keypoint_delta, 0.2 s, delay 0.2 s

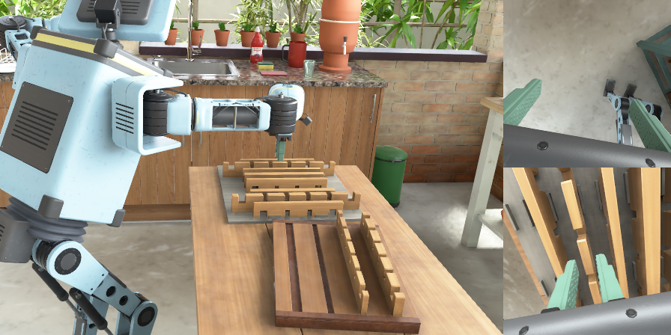R 126 618 1677, 0 100 0, 14 0 -99, 24. L -539 465 1980, 0 100 0, 77 0 -63, 110. Base. Camera 706, 2 37 93, 100 -5 0

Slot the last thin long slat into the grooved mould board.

R499552501501499499501499499 L500500500
